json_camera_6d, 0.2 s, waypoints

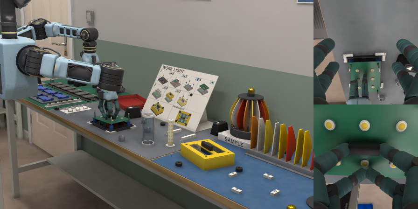R -224 51 1902, -4 96 27, 66 23 -72, 33, tips 19 -26 132, 19 23 130, -19 6 126, -19 -5 126. L -328 -124 2031, -2 97 26, 80 -14 59, 80, tips 19 48 131, 19 -48 131, -19 -48 131, -19 48 131. Base. Camera 604, 2 -97 -26
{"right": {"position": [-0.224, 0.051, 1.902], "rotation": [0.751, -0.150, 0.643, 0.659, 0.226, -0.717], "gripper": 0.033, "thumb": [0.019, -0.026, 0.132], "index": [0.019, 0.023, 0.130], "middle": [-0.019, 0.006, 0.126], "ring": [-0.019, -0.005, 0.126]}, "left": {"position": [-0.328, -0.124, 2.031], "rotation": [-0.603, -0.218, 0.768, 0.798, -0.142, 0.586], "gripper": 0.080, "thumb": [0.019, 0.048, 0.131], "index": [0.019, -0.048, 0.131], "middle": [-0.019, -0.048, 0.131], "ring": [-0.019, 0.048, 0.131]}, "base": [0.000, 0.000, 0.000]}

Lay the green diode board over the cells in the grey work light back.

{"right": {"position": [-0.224, 0.055, 1.903], "rotation": [0.749, -0.152, 0.645, 0.661, 0.227, -0.715], "gripper": 0.017, "thumb": [0.019, 0.000, 0.123], "index": [0.019, -0.011, 0.113], "middle": [-0.019, -0.009, 0.117], "ring": [-0.019, 0.010, 0.117]}, "left": {"position": [-0.328, -0.124, 2.031], "rotation": [-0.603, -0.218, 0.768, 0.798, -0.141, 0.586], "gripper": 0.081, "thumb": [0.019, 0.048, 0.131], "index": [0.019, -0.048, 0.131], "middle": [-0.019, -0.048, 0.131], "ring": [-0.019, 0.048, 0.132]}, "base": [0.000, 0.000, 0.000]}
